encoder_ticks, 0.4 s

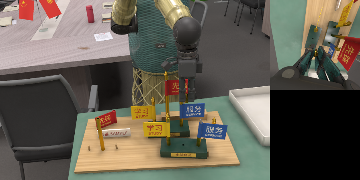R joints 136 -14 16 68 -2 -67 115, 865 80 250, -1 0 -100, -100 5 1, 11. Torso joints 557. Base. Camera 1744 -5 765, -87 -9 -48, -6 99 -8
3595,1889,2230,2823,2030,1290,3355,11,557,0,0,2048

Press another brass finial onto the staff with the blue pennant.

3532,1879,2271,2761,1979,1291,3406,0,557,0,0,2048
